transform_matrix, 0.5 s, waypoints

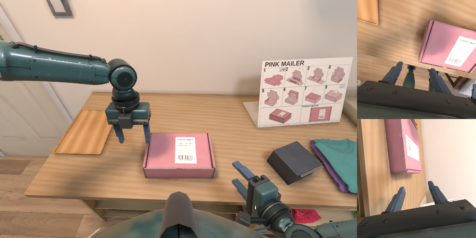R 351 -175 125, 88 31 -35, 33 12 94, 59. L 440 137 184, -13 0 -99, -1 -100 0, 70. Base. Head 0 45. Camera 111 0 596, 71 0 -70, 0 -100 0
right matrix: -0.334 0.326 0.884 0.351 0.943 0.118 0.313 -0.175 -0.002 0.938 -0.347 0.125; gripper: 0.059
left matrix: 0.991 -0.009 -0.135 0.440 -0.009 -1.000 0.001 0.137 -0.135 0.000 -0.991 0.184; gripper: 0.070
base: 0.000 0.000 0.000
head: 0.001 0.781

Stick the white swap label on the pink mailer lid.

done
